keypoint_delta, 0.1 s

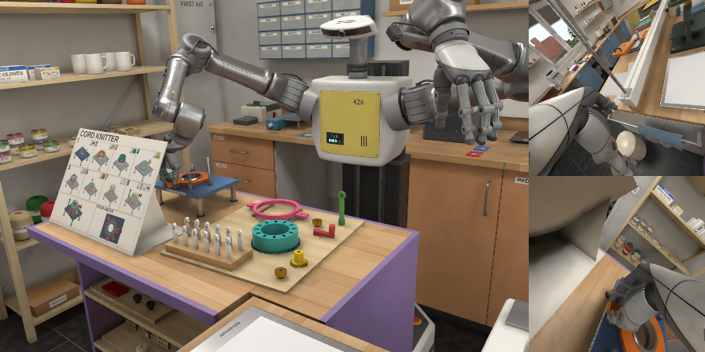R -311 415 1335, 2 100 3, -77 -1 63, 14, tips 16 35 134, 26 65 136, 6 66 135, -11 47 60. L 316 166 758, 0 100 0, -14 0 99, 104, tips 9 10 133, 25 -112 135, 6 -113 135, -11 -113 131. Base. Camera 1362, -1 30 96, 100 5 0

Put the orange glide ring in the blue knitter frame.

R500504500489499510510499492t500528489i497485495m499487494r500499500 L500500500 B500500500
